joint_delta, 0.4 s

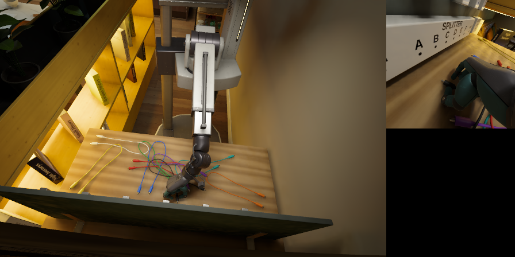R joints 7 68 78 -46 -49 112, 661 -173 -2, 39 2 -92, 6 -100 0, 6, tips 18 28 105, 18 67 105, 7 33 74, -8 29 68, -17 30 59. Torso joints 705. Base. Camera 907 -211 899, -57 15 -81, 12 99 9

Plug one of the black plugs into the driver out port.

R503489495481533536501t500500499i500501500m499502509r499502509l500501510 B500500500
